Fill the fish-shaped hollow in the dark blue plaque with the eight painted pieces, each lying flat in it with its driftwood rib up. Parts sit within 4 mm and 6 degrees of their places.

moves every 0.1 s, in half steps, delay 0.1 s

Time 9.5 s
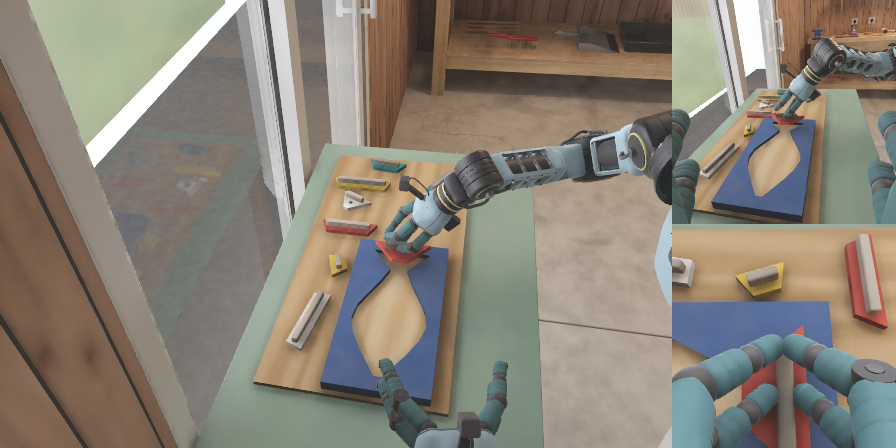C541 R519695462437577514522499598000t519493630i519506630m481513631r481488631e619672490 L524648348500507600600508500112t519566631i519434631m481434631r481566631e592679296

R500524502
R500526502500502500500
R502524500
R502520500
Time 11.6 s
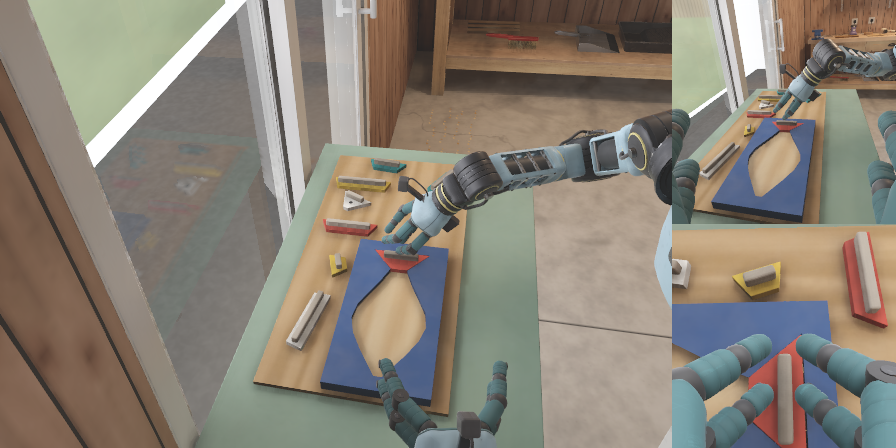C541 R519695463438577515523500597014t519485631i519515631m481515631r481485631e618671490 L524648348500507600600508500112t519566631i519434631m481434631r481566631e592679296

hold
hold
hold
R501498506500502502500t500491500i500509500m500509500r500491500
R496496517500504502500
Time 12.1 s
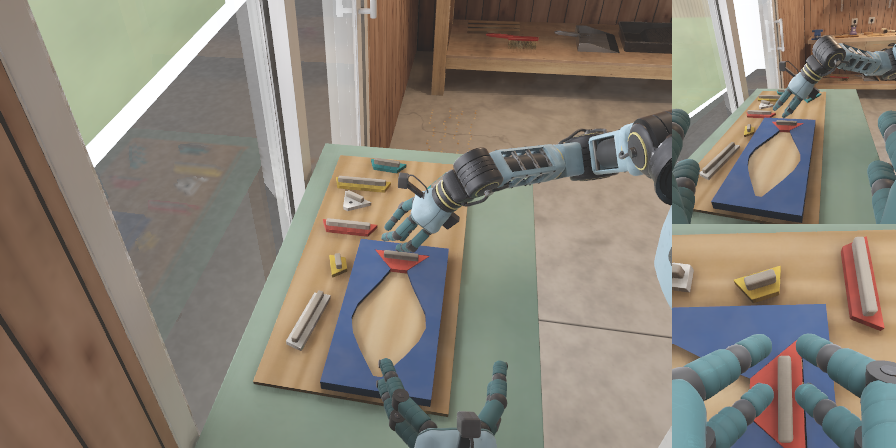C541 R519694463438577515523500597015t519485631i519515631m481515631r481485631e618671491 L524648348500507600600508500112t519566631i519434631m481434631r481566631e592679296

R484494544500510502500e498502498
R473492573502518504500e492500499
R462492602503524506500e488500499
R456494621503530508500
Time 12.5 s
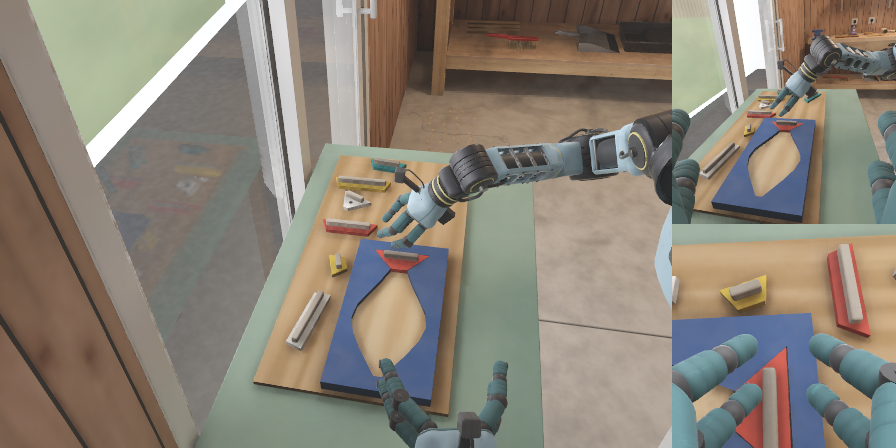C541 R516693470438576519529500596032t519476631i519524631m481524631r481476631e618671490 L524648348500507600600508500112t519566631i519434631m481434631r481566631e592679296

R451494634503532508500
R449496638505534508500
R450502640505534508500
R449510638505534510500
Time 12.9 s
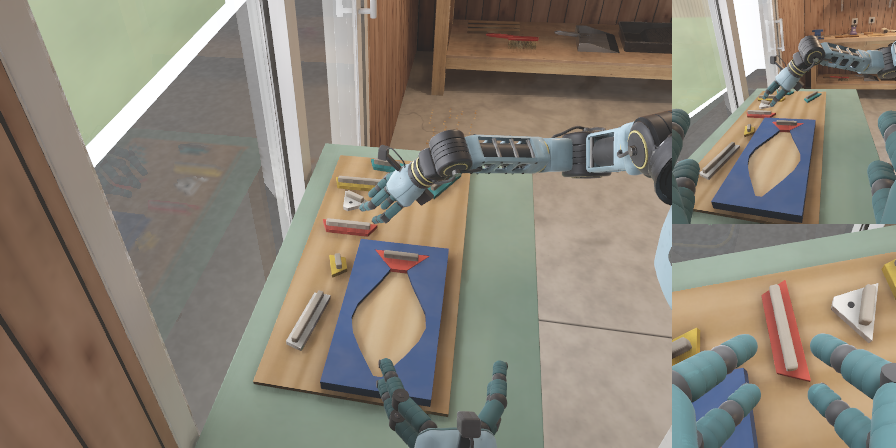C541 R508693491439574530545500589032t519476631i519524631m481524631r481476631e613669491 L524648348500507600600508500112t519566631i519434631m481434631r481566631e592680296

R454520625505530508500e460484504
R459528609505526508500e460482504
R472526579505520506500e470482505
R483522552e480488504
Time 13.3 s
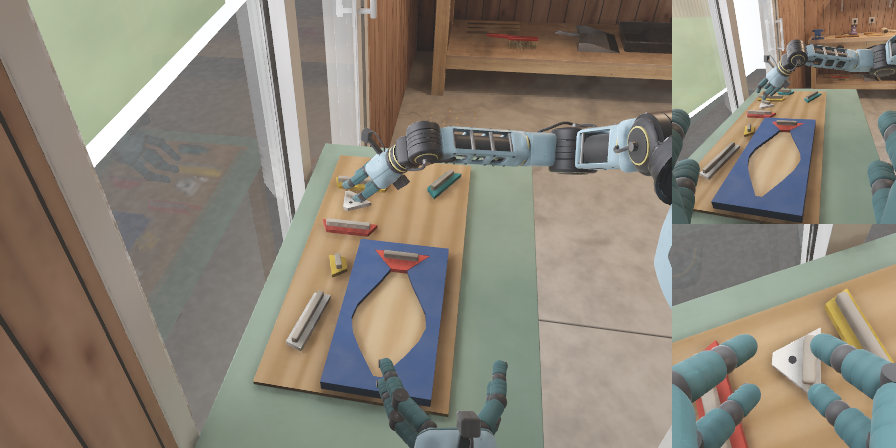C541 R500696511443571541558500581032t519476631i519524631m481524631r481476631e607667492 L524648348500507600600508500112t519566631i519434631m481434631r481566631e592679296

R495514527e490492503
R499506510502504502500e494496503
R502500502502502502500
hold
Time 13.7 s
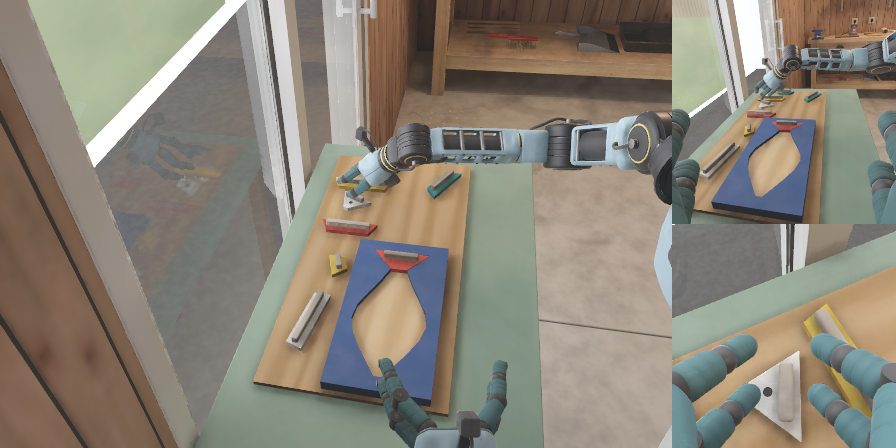C541 R499699516443570544562500579032t519476631i519524631m481524631r481476631e606666493 L524648348500507600600508500112t519566631i519434631m481434631r481566631e592680296

hold
hold
R498510502t500505500i500495500m500496500r500506500
R494522505
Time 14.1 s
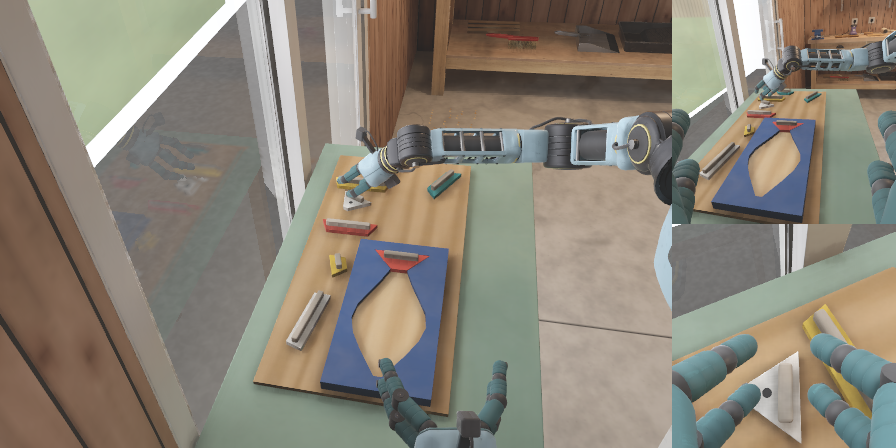C541 R498699517443569545562500578031t519477631i519524631m481524631r481477631e606666493 L524648348500507600600508500112t519566631i519434631m481434631r481566631e592680296

R493530507t500505500i500495500m500496500
R496532504t500505500i500495500m500496500r500506500
R498522502t500505500i500495500m500496500r500506500
R500514500t500505500i500495500m500496500r500506500
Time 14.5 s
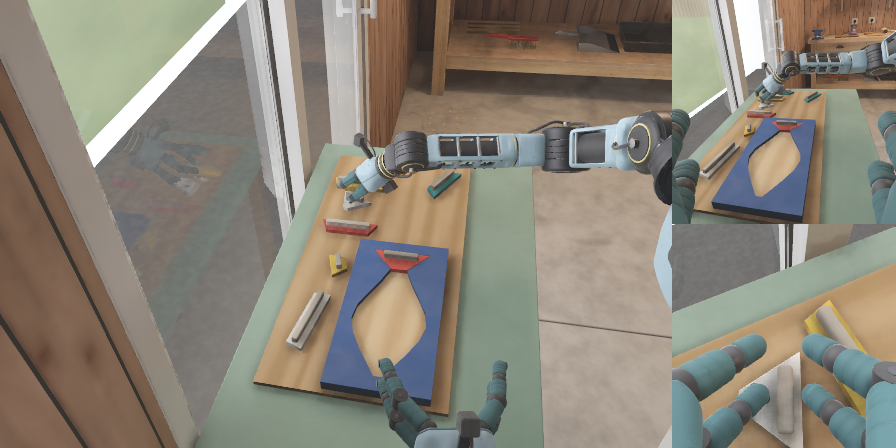C541 R497704518443569545562500578018t519484631i519517631m481519631r481484631e605667491 L523648348500507600600508500112t519566631i519434631m481434631r481566631e592680296

Rt500505500i500495500m500496500r500506500
Rt500505500i500495500m500496500r500506500
Rt500505500i500495500m500496500r500506500
Rt500505500i500495500m500496500r500501499
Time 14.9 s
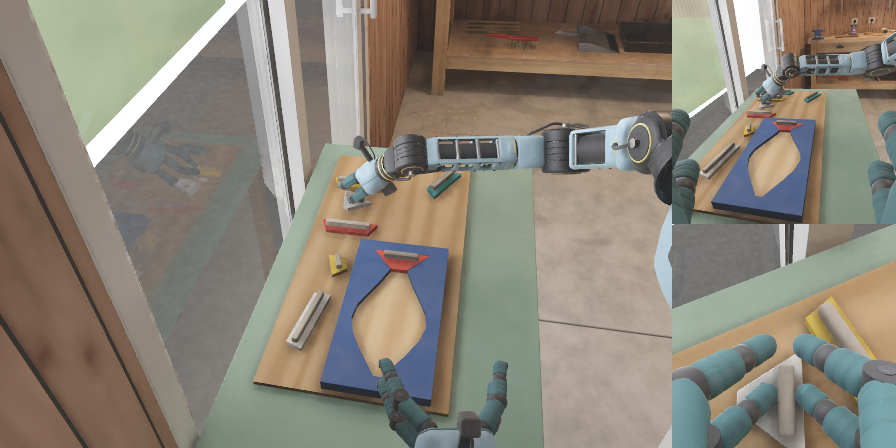C541 R497705518443569545562500578007t519489631i519512631m481515631r481489632e605668491 L524648348500507600600508500112t519566631i519434631m481434631r481566631e592680296

Rt500505500i500495500m500501500r500500499
Rt500505500i500495500m500501500r500500499
Ri500495500m500501500
Rt500503498i500496498m500494498r500506498
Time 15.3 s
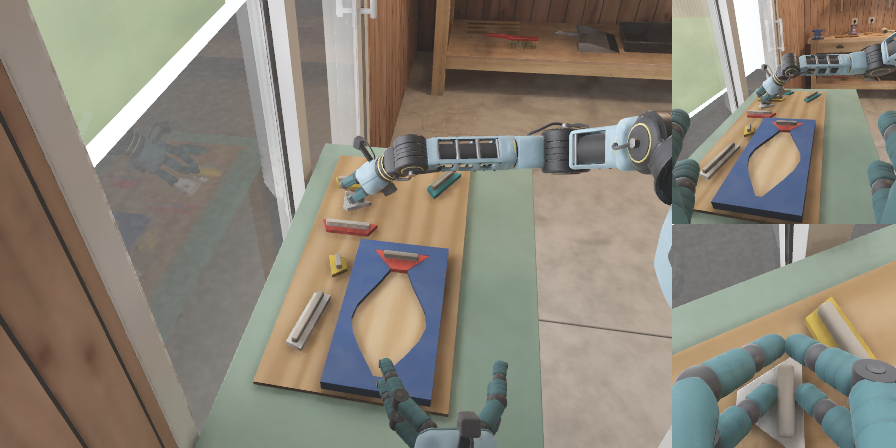C541 R497705518443569545562500578000t519494631i519507631m481514631r481489631e605668491 L524648348500507600600508500112t519566631i519434631m481434631r481566631e592680296

Rm500493498
Rt500502498i500496497r500506498
R504488500t500503499i500495498m500493498r500507498
R504472500
R502444498
R501418492
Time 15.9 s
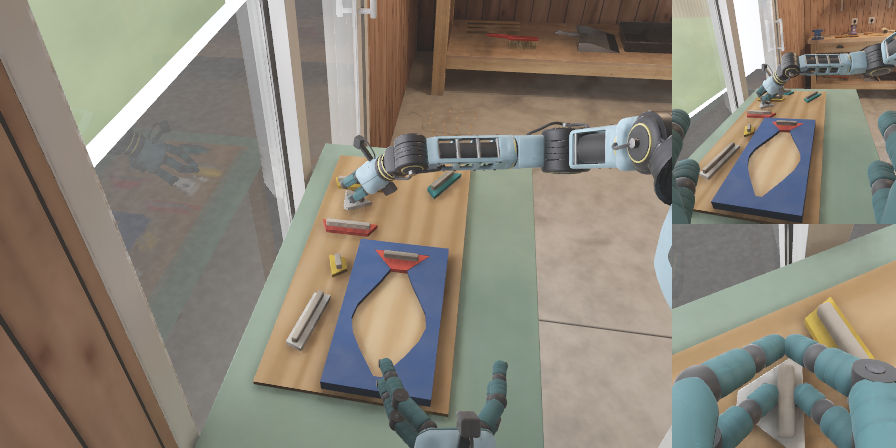C541 R497703518443569545562500578000t519494631i519507631m481514631r481489631e605666492 L523648348500507600600508500112t519566631i519434631m481434631r481566631e592680296

R503408474500498500500m500494498e493480511
R507416445500494500500
R509436411500490500500
R512462374500486500500e497486506
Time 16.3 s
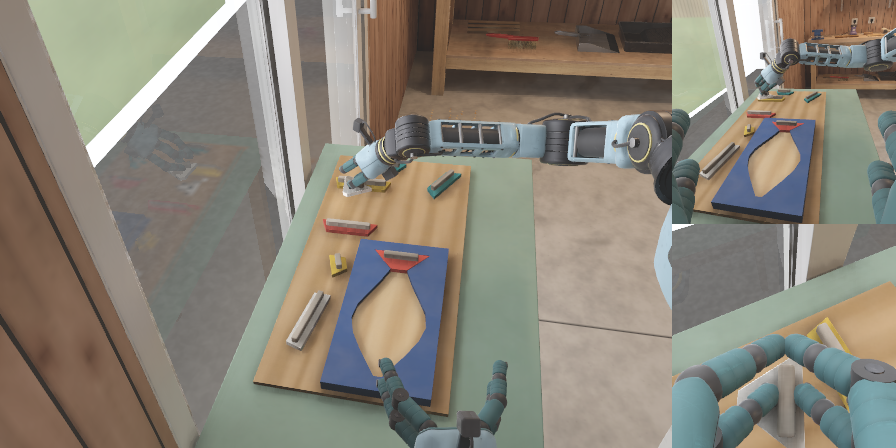C541 R497690513442569544561500579000t519494631i519507631m481514631r481489631e605664494 L524648348500507600600508500112t519566631i519434631m481434631r481566631e592680296

R513482350500484500500i500496498
R516494336500482500500
R515498330498480500500t500502499e475510486
R517498325498478498500e464514480
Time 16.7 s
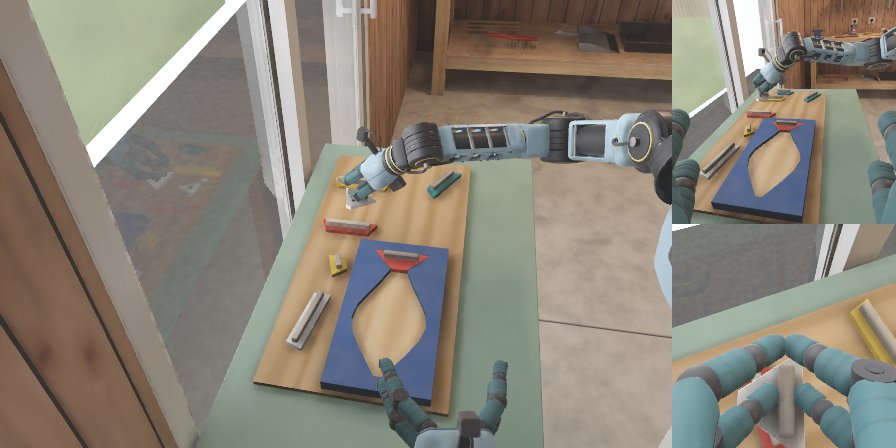C541 R499687490439569539554500584000t519494631i519507631m481514631r481489631e603664493 L524648348500507600600508500112t519566631i519434631m481434631r481566631e592679296

R515498326498478498500e453510477
R517498325498478500500e443508472
R515498326498480500500e434506466
R517498325498480500500e426498461
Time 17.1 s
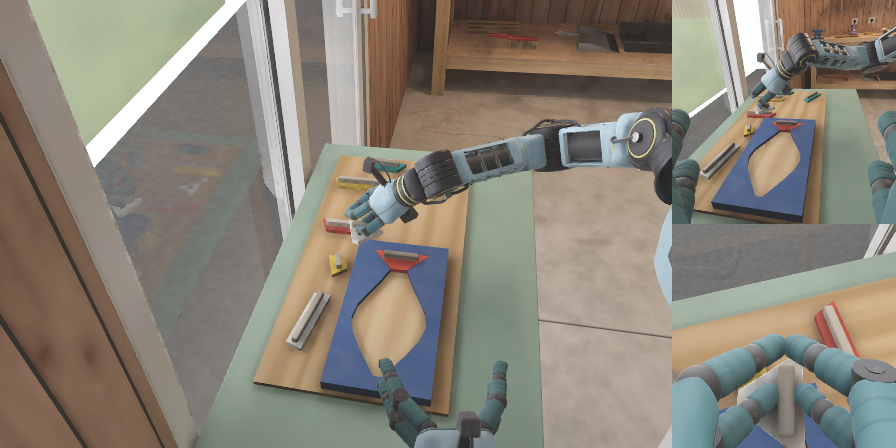C541 R501687463435569532544500590000t519494631i519507631m481514631r481489631e596665489 L524648348500507600600508500112t519566631i519434631m481434631r481566631e592680296

R517498325500478500500e417490456
R517498325500478500500e409480451
R517502325500478500500e404474441
R517510325498478500500e403470431
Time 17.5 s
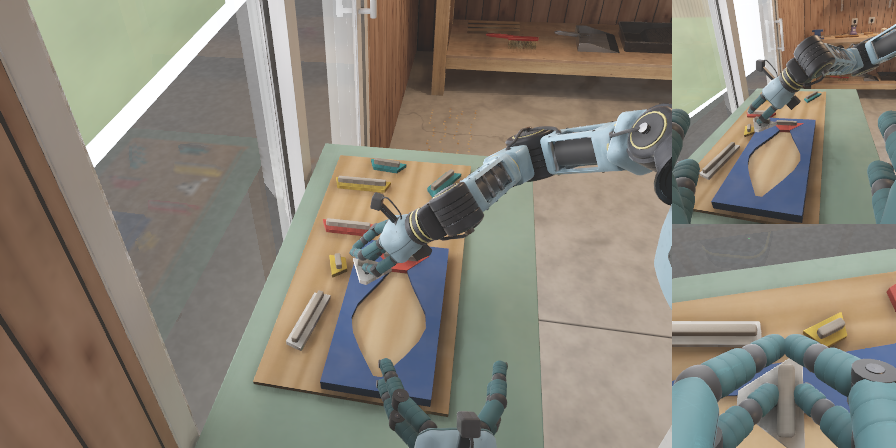C541 R503687436432569525535499594000t519494631i519507631m481514631r481489631e582663482 L524648348500507600600508500112t519566631i519434631m481434631r481566631e592680296

R516522336498480500500i500497498e408466427
R515534350498482500500e418466426
R512538382500484500500e437470436
R510536419e457478452
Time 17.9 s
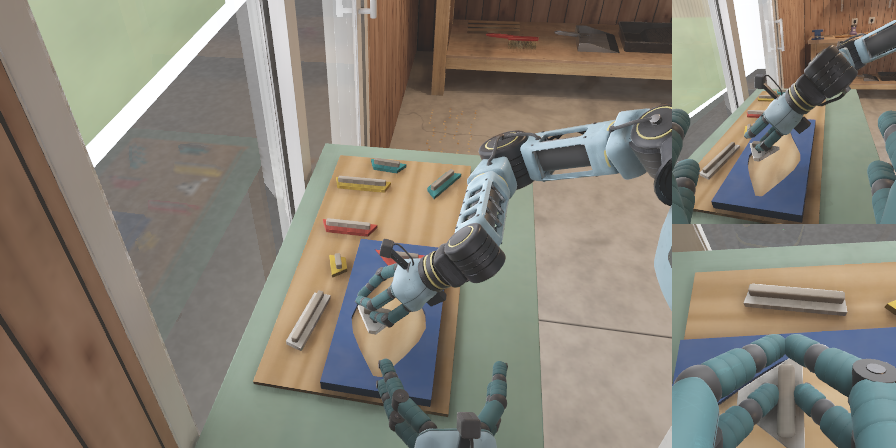C541 R505691410430569519525500597000t519494631i519507630m481514631r481489631e569658470 L524648348500507600600508500112t519566631i519434631m481434631r481566631e592680296

R507526453e477488472
Re489494487
hold
hold
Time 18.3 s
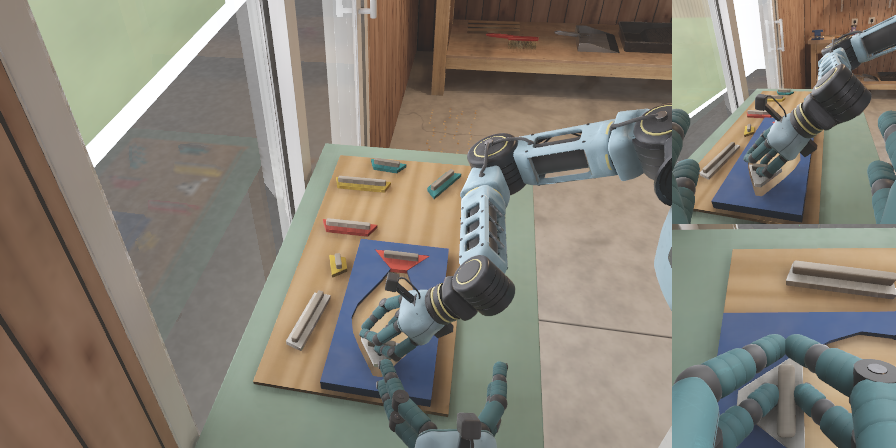C541 R506695402429569516522500598000t519494631i519508630m481514631r481489631e566657467 L524648348500507600600508500112t519566631i519434631m481434631r481566631e592680296

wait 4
R502500502
hold
hold
R500508502500498500500
R498516504e500494504
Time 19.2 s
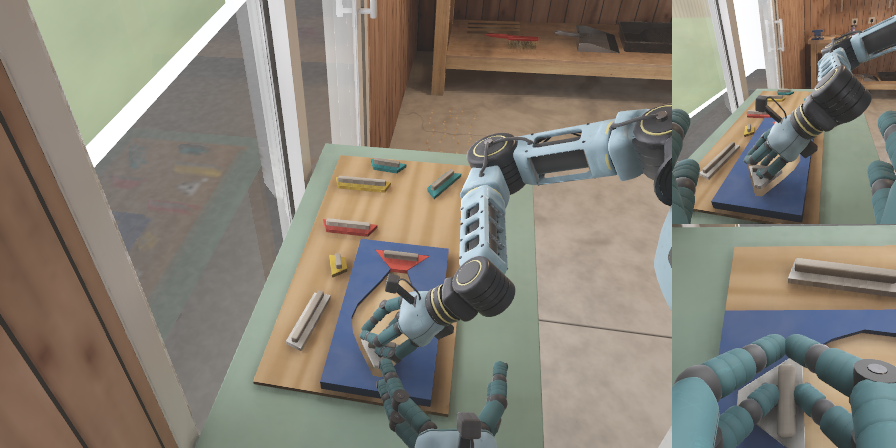C541 R506695402429569516522500598000t519494631i519508630m481514631r481489631e566657467 L524648348500507600600508500112t519566631i519434631m481434631r481566631e592680296

R498524504e498490504
R500524504e496488502
R502524502e494490501
R502520500e494490499
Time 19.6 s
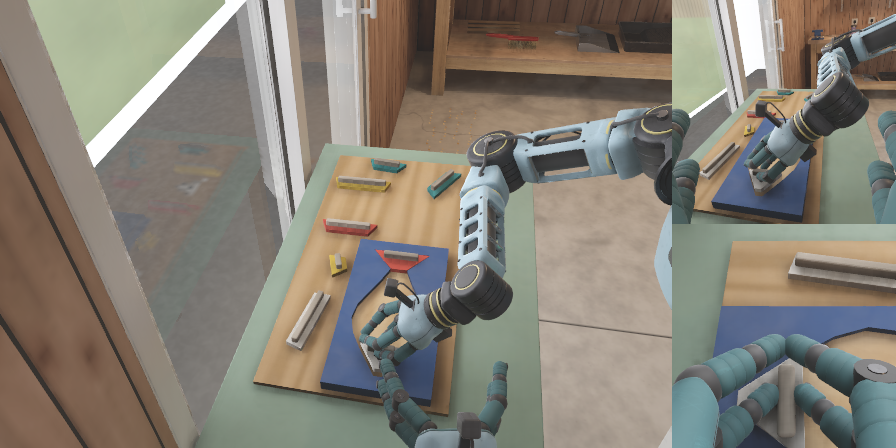C541 R505699403429569515521500598000t519494631i519508630m481514631r481489631e565655467 L524648348500507600600508500112t519566631i519434631m481434631r481566631e592680296

R502518498e494492497
R502514496e494490497
R502510498
hold
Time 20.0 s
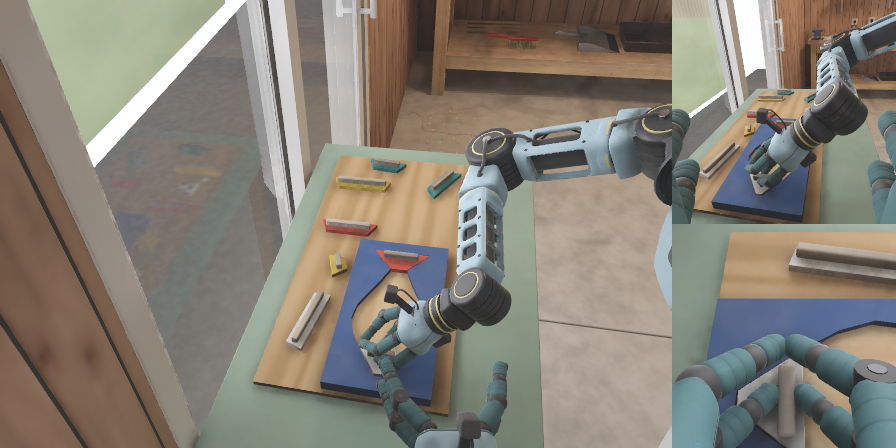C541 R505702402429569515521500598000t519494631i519508630m481514631r481489631e565654467 L524648348500507600600508500112t519566631i519434631m481434631r481566631e592680296

hold
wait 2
R502498500t500499499i500499499m500496498r500504498
Rt500493500i500505500m500499499r500499499
R502494500t500490501i500508501m500501500r500496500
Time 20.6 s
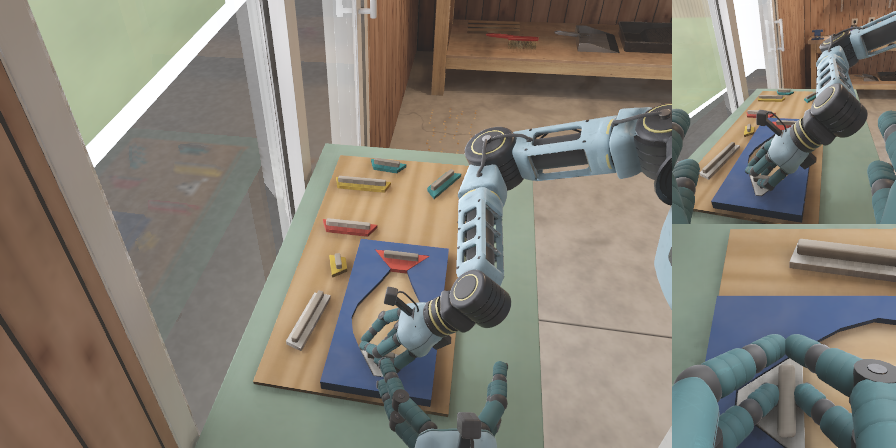C541 R505702402429569515521500598000t519494630i519508630m481514631r481489631e564654467 L524648348500507600600508500112t519566631i519434631m481434631r481566631e592680296

R502482500t500491501i500508501m500501500r500495500
R502468500m500501500r500496500
R502458500t500498500r500498500
R502454500t500501500i500501500
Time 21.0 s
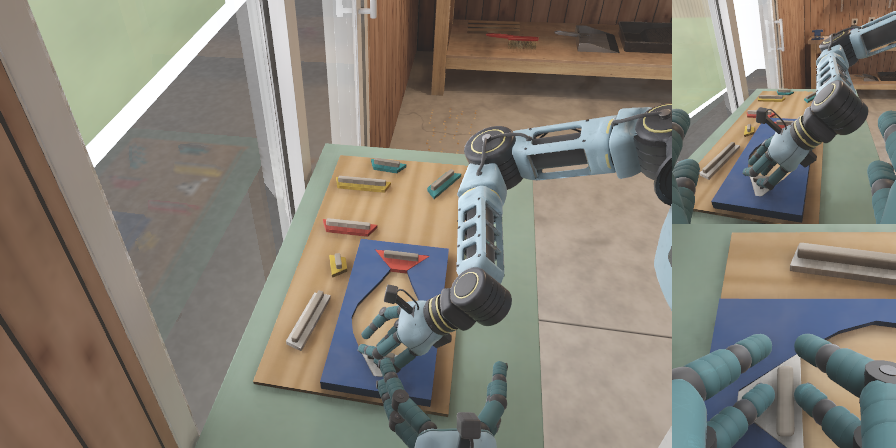C541 R505699402429569515521500598015t519484631i519515631m481515631r481485631e564652467 L524648348500507600600508500112t519566631i519434631m481434631r481566631e592680296

R500464500t500501500
R500478502i500499500
hold
hold
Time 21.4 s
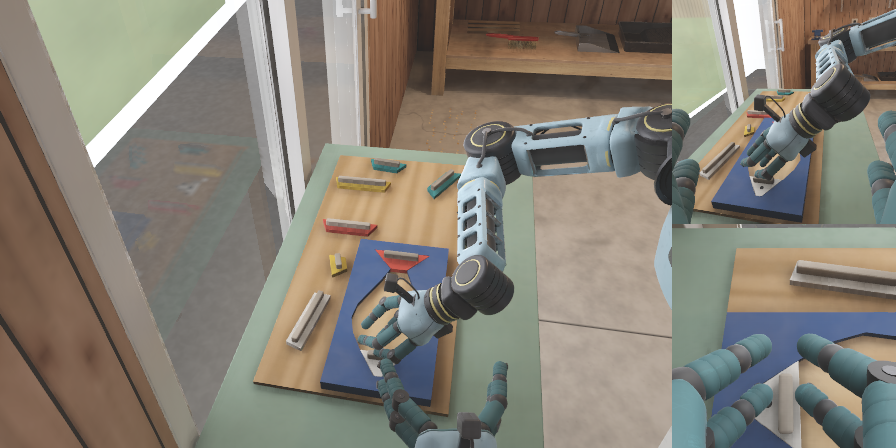C541 R505694402429569515521500598015t519485631i519516631m481515631r481484631e564651467 L524648348500507600600508500112t519566631i519434631m481434631r481566631e592680296

hold
R501496508500504500500t500494500i500506500m500506500r500495500
R496494520500512498500t500491500i500509500m500509500r500491500
R487492552498530498500r500492500e497484506
R476490585498550496500e495472511
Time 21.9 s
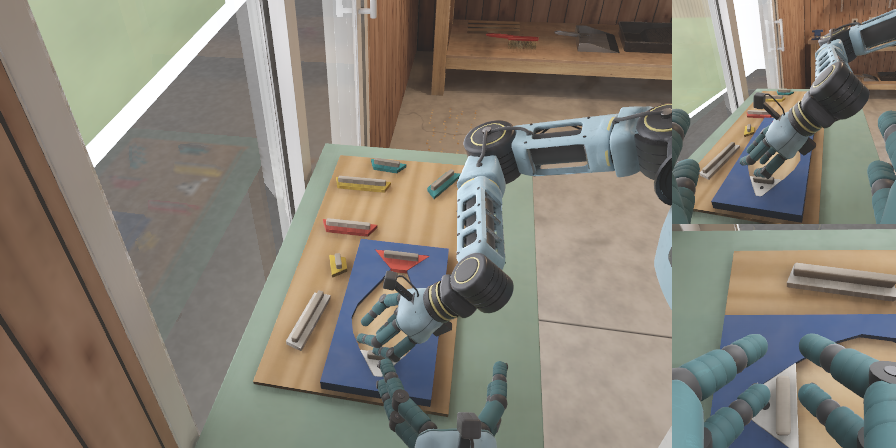C541 R505694404430569517524500597026t519479631i519521631m481521631r481479631e564650468 L524648348500507600600508500112t519566631i519434631m481434631r481566631e592680296

R466490620497570494500e491456511
R460492643497584492500e491452511
R455494657495592494500e493456509
R456496663495596494500
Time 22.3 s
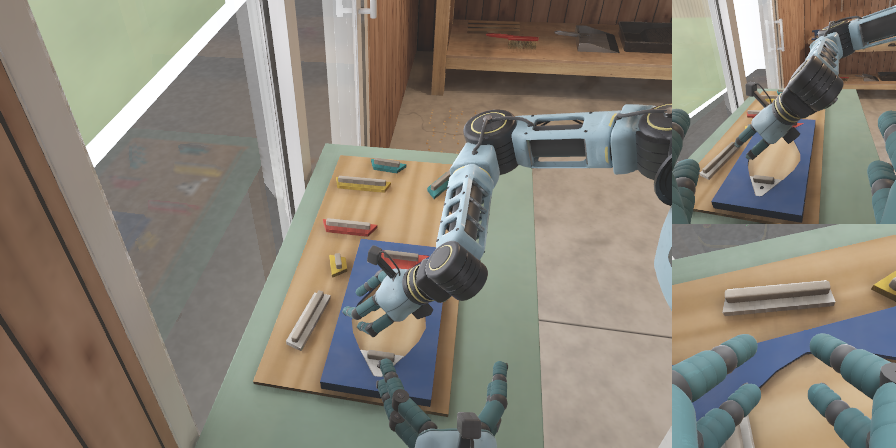C541 R500693423443572540558500582032t519476631i519524631m481524631r481476631e562643470 L524648348500507600600508500112t519566631i519434631m481434631r481566631e592680296

R456502663495598494500
R458510663494596497500
R463524648494588497500
R469532630494578499500
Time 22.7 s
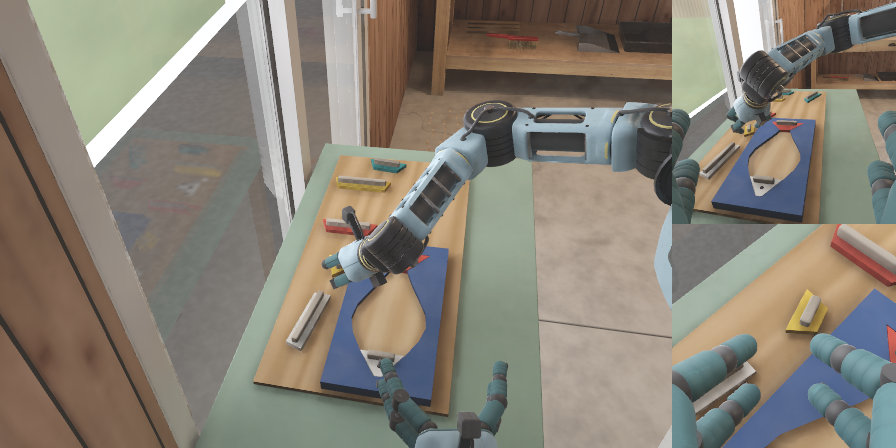C541 R493694449472575560591500542032t519476631i519524631m481524631r481476631e562642469 L524648348500507600600508500112t519566631i519434631m481434631r481566631e592680296

R479532595496556498500
R488526561498536500500
R497516530500518502500
R501508512
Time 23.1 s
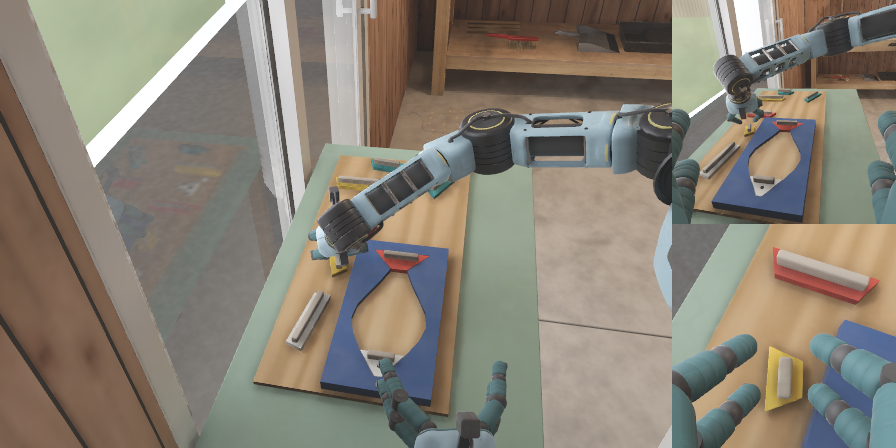C541 R489699464493577563599500512032t519476631i519524631m481524631r481476631e560644465 L523648348500507600600508500112t519566631i519434631m481434631r481566631e592680296

R502502504
hold
hold
R502512504t500506500i500495500m500495500r500505500
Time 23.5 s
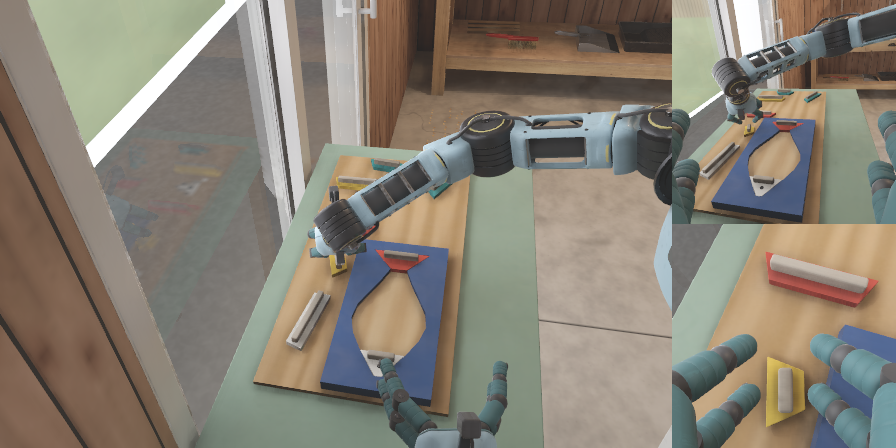C541 R489699465493577564600501510032t519476631i519524631m481524631r481476631e560644465 L524648348500507600600508500112t519566631i519434631m481434631r481566631e592680296

R503524508
R503532508i500495500r500505500
R503530506t500506500i500495500m500495500r500505500
R502522504500500500500t500506500i500495500m500495500r500505500
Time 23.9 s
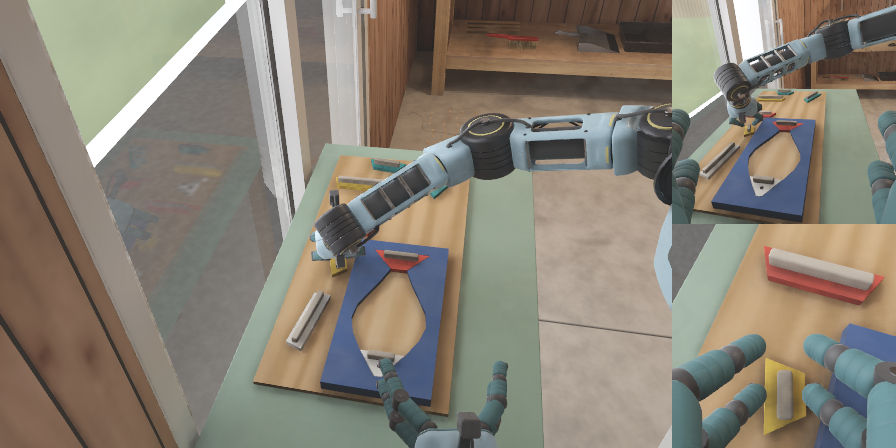C541 R489703466493577564600500510021t519482631i519519631m481519631r481481631e560646465 L524648348500507600600508500112t519566631i519434631m481434631r481566631e592680296

R502514502i500495500r500505500
Rt500506500i500495500m500495500r500505500
Rt500506500i500495500m500495500r500505500
Rt500506500i500495500r500501500
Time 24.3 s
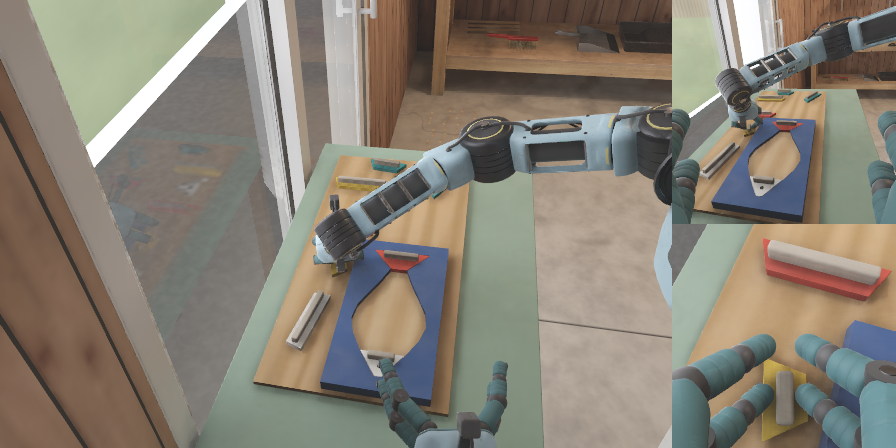C541 R489705466493577564600500510008t519490631i519513631m481514631r481485632e560646464 L524648348500507600600508500112t519566631i519434631m481434631r481566631e592680296

Rt500506500i500495500m500498500
Ri500495500m500501500
Ri500495500
Ri500495500m500501500
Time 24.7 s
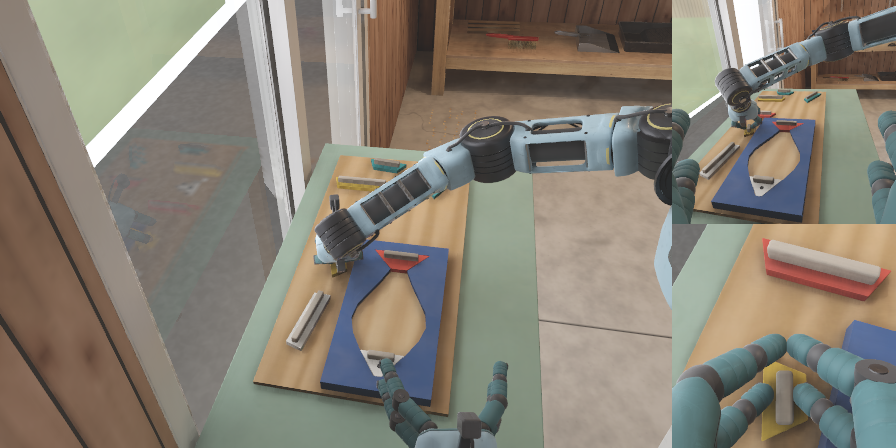C541 R489705466493577564600500510000t519495632i519509631m481514631r481485632e560646464 L524648348500507600600508500112t519566631i519434631m481434631r481566631e592680296

Rt500504498i500495498m500494498r500507498
hold
Ri500496497
R502492500t500504498m500494498
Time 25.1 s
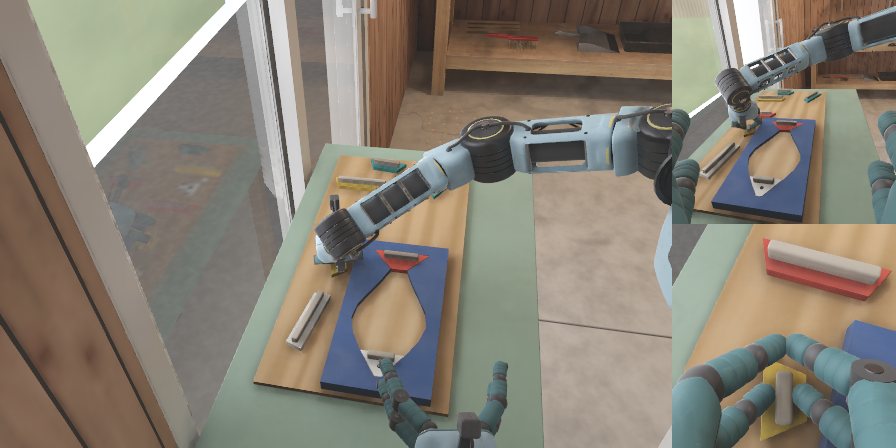C541 R489705466493577564600500510000t519495631i519508631m481512631r481487631e560646464 L524648348500507600600508500112t519566631i519434631m481434631r481566631e592680296

R502478500r500505498
R504456500
R506436499502498500500
R512426497500488500500
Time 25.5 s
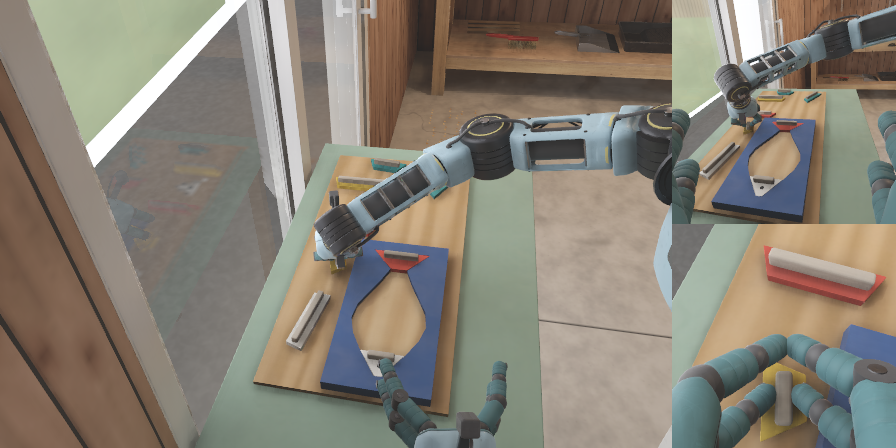C541 R489700466493577564599500510000t519496631i519508631m481512631r481488631e560644466 L523648348500507600600508500112t519566631i519434631m481434631r481566631e592680296

R521432490500474500500
R535448484500458500500
R548470477500442498500i500496498
R560486474502430498500
